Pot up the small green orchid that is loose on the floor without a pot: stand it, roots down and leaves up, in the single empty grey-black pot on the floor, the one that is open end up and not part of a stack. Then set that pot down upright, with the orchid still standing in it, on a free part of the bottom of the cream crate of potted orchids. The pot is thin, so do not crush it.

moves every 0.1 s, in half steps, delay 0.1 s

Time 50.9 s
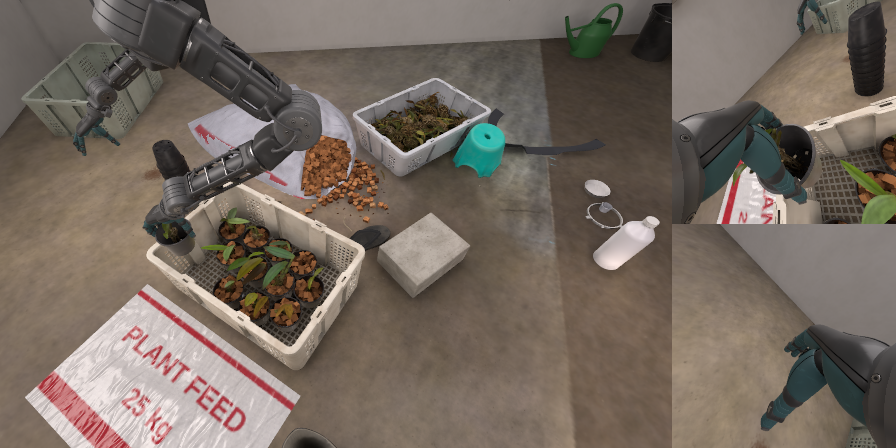C552 R279711507501600500411501455096t515488623i521606624m504606625r487607622e361622570 L382703403500600500597500476095t515510624i521400626m504400625r488406621e481609405

L507536501
L510562501500502500500
L510580501
L507590498
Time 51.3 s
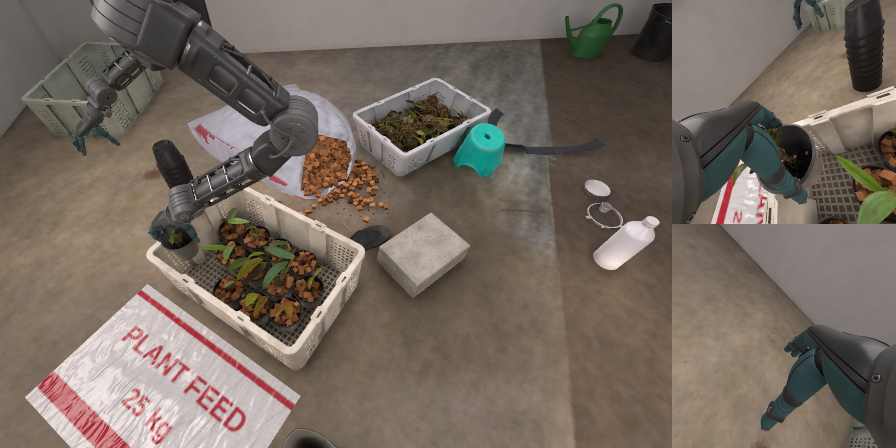C552 R279711507501600500411501455096t515488623i521606624m504606625r487607622e361622570 L384712403500600500597500476095t515510624i521400626m504400625r488406621e479611403

L503592500
L499592502e454538470
L499592502e448538465
L499590502502500501500e440536456
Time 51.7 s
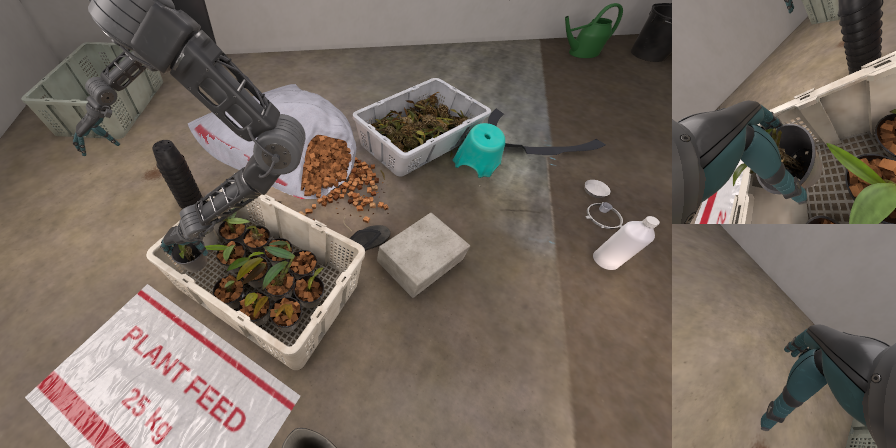C552 R279711507501600500411501455096t515488623i521606624m504606625r487607622e361622570 L384730403500600500597500476095t515510624i521400626m504400625r488406621e472618397

L499590502
L499590502
L500586500e403530428
L501568496e415524449
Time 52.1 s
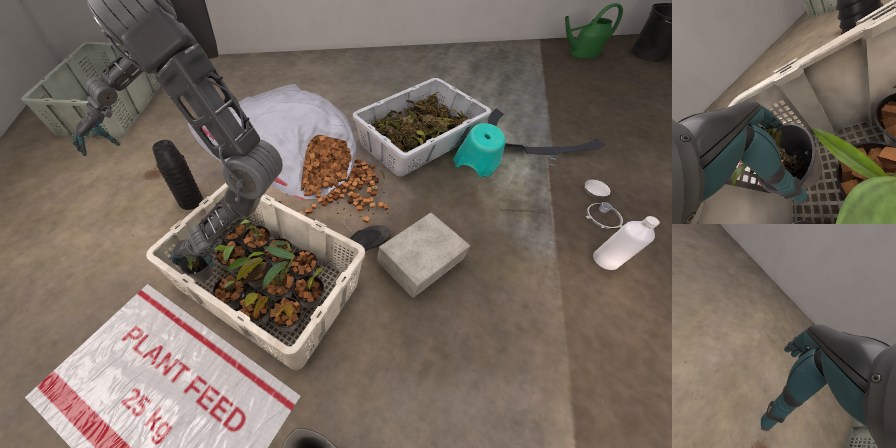C552 R279711507501600500411501455096t515488623i521606624m504606625r487607622e361621570 L384749404499600500597501476095t515510624i521400626m504400625r488406621e457625386

L503550500e433518473
L505536504e450514488
L503530505e459512496
L500526503
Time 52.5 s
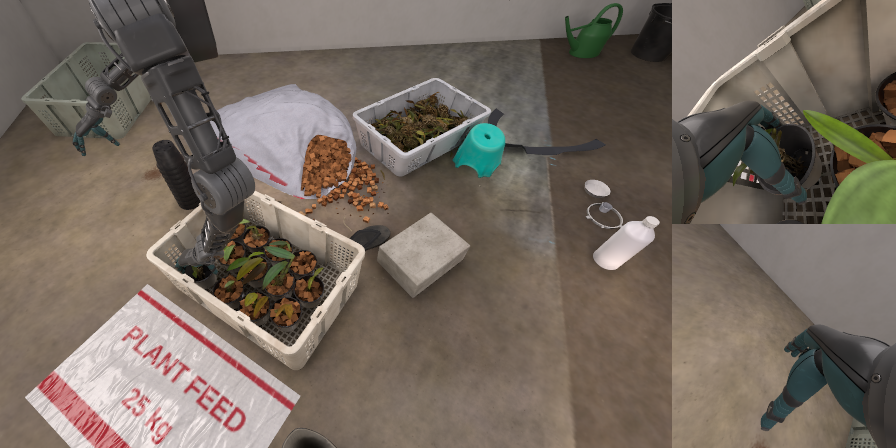C552 R279711507501600500411501455096t515488623i521606624m504606625r487607622e361622570 L384759403499600500597501476095t515510624i521400626m504400625r488406621e442629378

L499522502
L500512500
L499504502
hold
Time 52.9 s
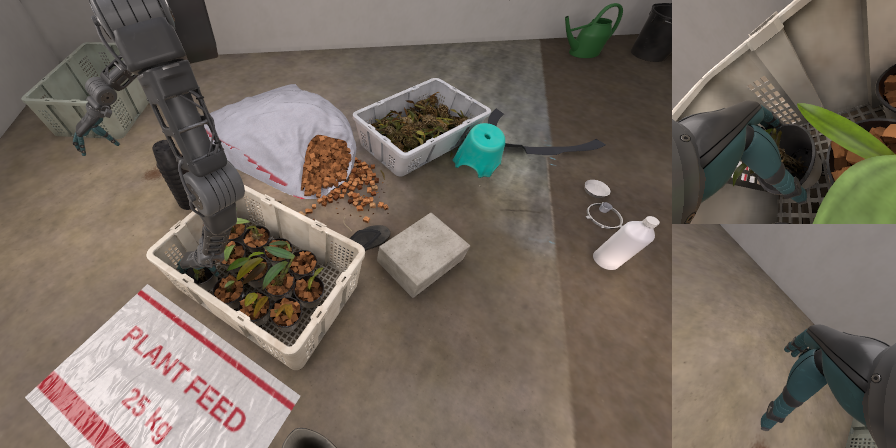C552 R278711507501600500411501455096t515488623i521606624m504606625r487607622e361622570 L384762403499600500597501476095t515510624i521400626m504400625r488406621e437631379

hold
hold
L500500500t499498500i500501500m500501500
Lt501500500i500501500m500501500r500501500
Lt500502500i500498500m500498500r500498500
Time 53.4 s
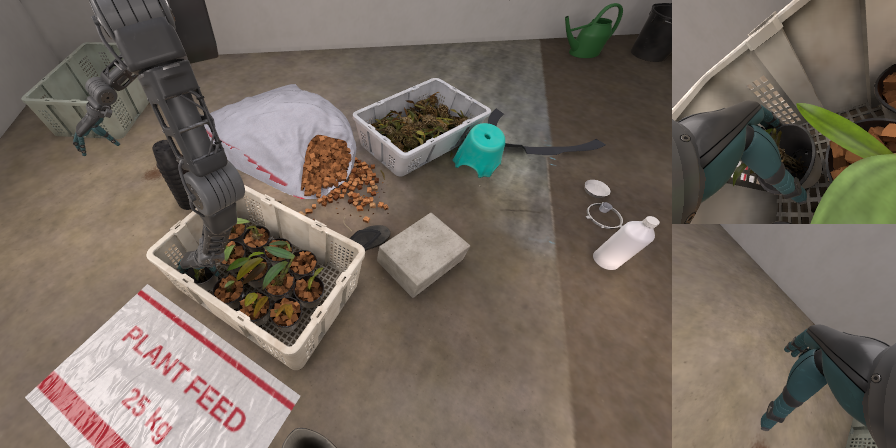C552 R279711507501600500411501455096t515488623i521606624m504606625r487607622e361622570 L384762403500600500597500475095t515510624i521400626m504400625r488406621e436631379

Lt500504499i500496499m500495500r500495500
Lt500507497i500490496m500488497r500484498
Lr500485498
Lt500503498m500494498
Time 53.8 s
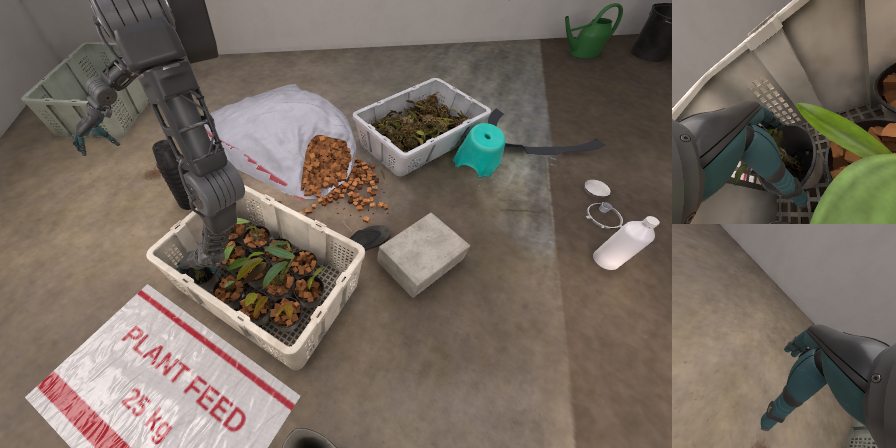C552 R279711507501600500411501455096t515488623i521606624m504606625r487607622e361622570 L384762403500600500597500475096t515514622i521396624m504395625r488400621e436631379

hold
L500492500
L500478500t502500500
L501466498t500499500
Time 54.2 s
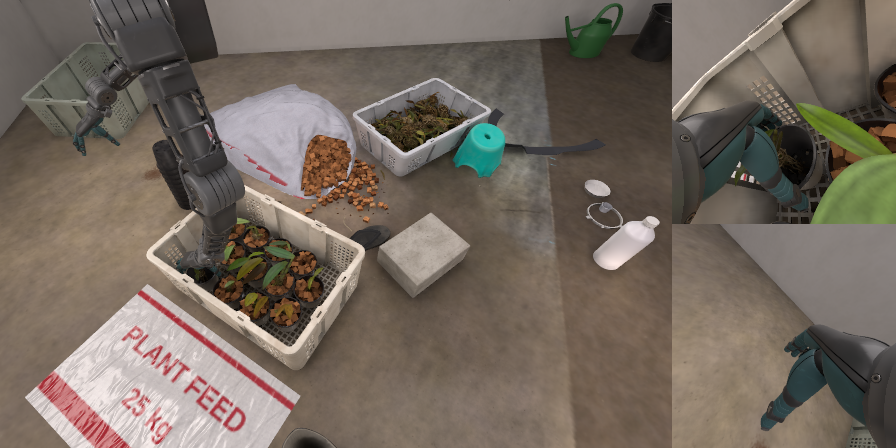C552 R278711507501600500411501455096t515488623i521606624m504606625r487607622e361622570 L384762403500600500597500475096t515517621i521390621m504389623r488389620e437631379

L503458500t499500500
L502446501t499500500
L497432503
L499416502
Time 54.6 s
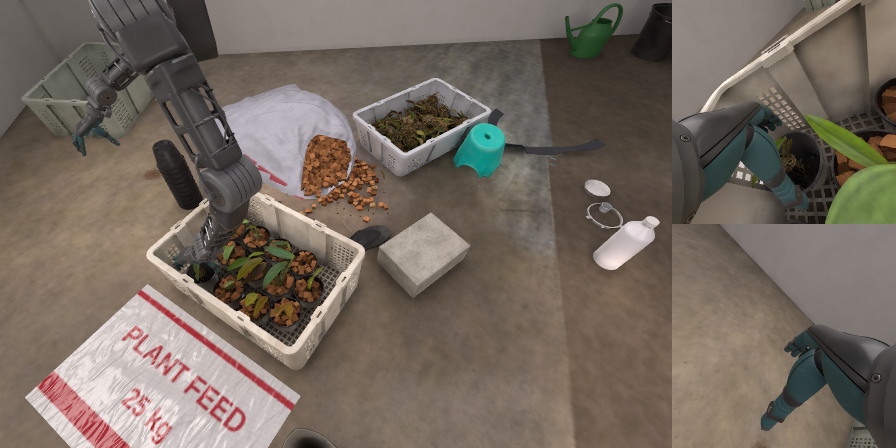C552 R279711507501600500411501455096t515488623i521606624m504606625r487607622e361622570 L384754404500600500597500475096t515517621i521390621m504389623r488389620e448627380

L501400498
L502390494
L501386493
L498388493
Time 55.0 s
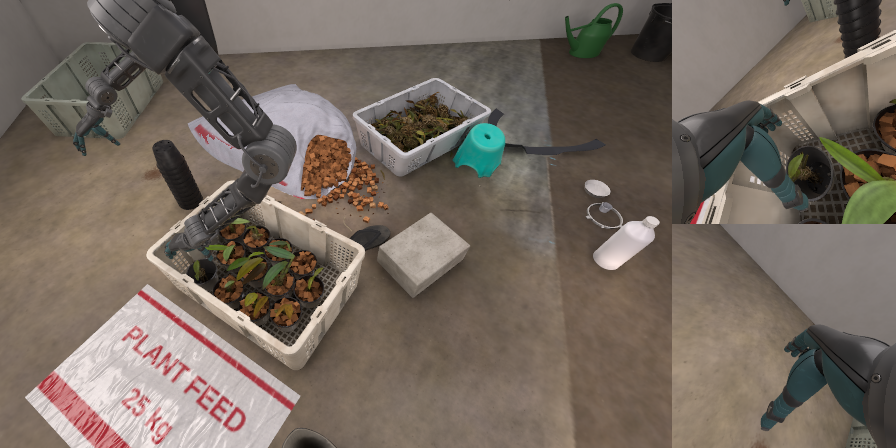C552 R279711507501600500411501455096t515488623i521606624m504606625r487607622e361622570 L385734404500600501597500475096t515517621i521390621m504389623r488389620e468620395

L498392496
L497410500e538464533
L497438503500500500500e524476527
L497466503e512488513
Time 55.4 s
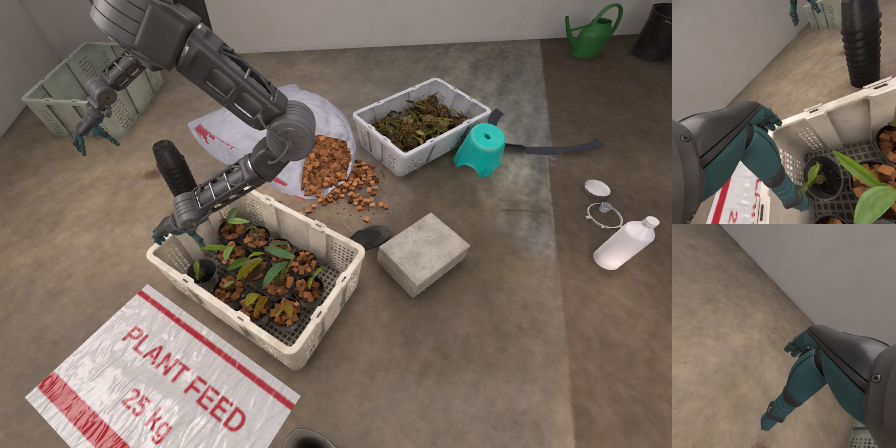C552 R279711507501600500411501455096t515488623i521606624m504606625r487607622e361621570 L385713403500600500597500475096t515517621i521390621m504389623r488389620e479611402

L497486500e506494502
Le500498500
hold
hold
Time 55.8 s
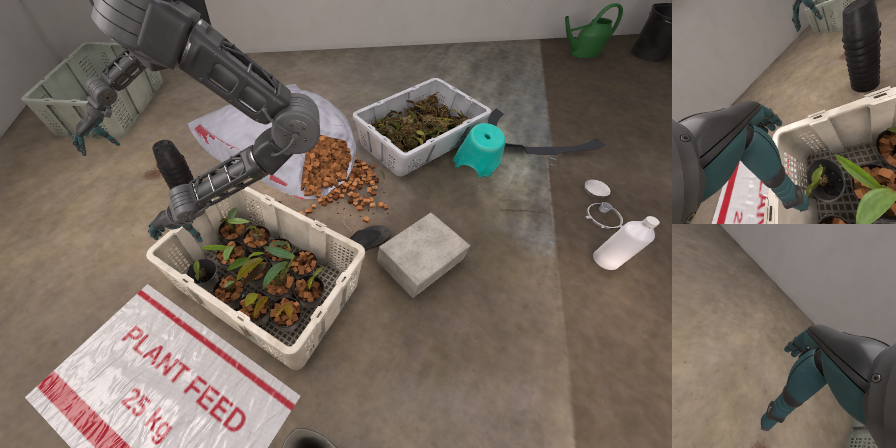C552 R278711507501600500411501455096t515488623i521606624m504606625r487607622e361621570 L384708403500600500597500475096t515517621i521390621m504389623r488389620e480610404

L500500503
hold
hold
hold
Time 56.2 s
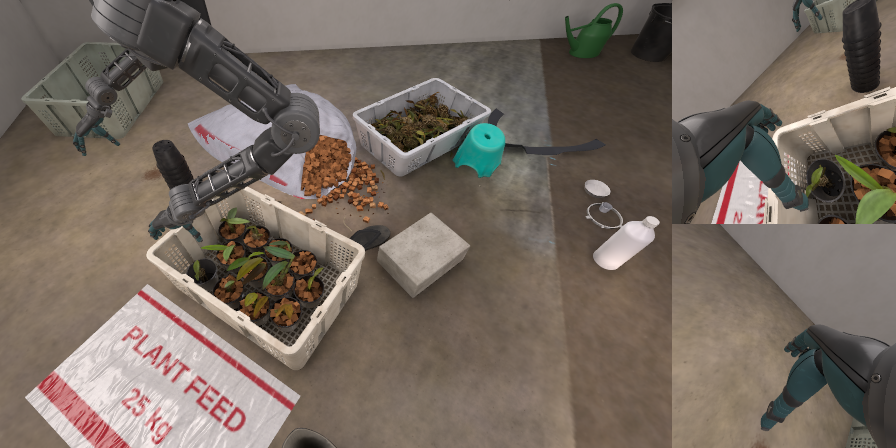C552 R279711507501600500411501455096t515488623i521606624m504606625r487607622e361621570 L384709403500600500597500475096t515517621i521390621m504389623r488389620e480610404

hold
hold
hold
hold
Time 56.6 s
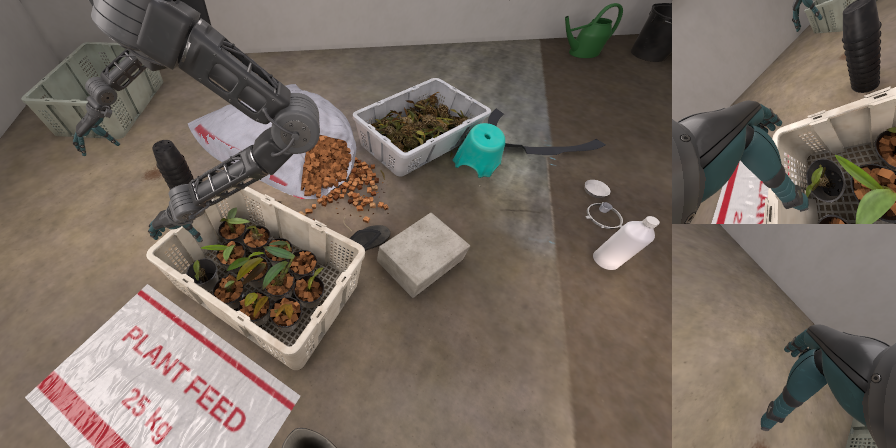C552 R279711507501600500411501455096t515488623i521606624m504606625r487607622e361621570 L384709403500600500597500475096t515517621i521390621m504389623r488389620e480610404

hold
hold
hold
hold
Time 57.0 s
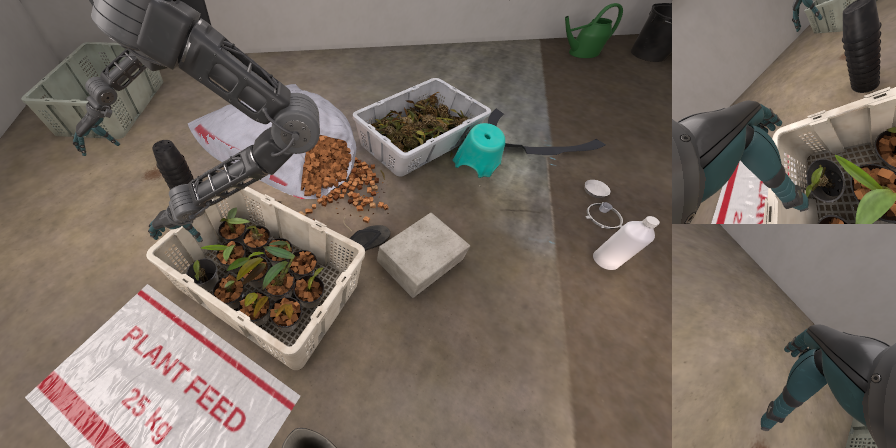C552 R279711507501600500411501455096t515488623i521606624m504606625r487607622e361621570 L384709403500600500597500475096t515517621i521390621m504389623r488389620e480610404

done
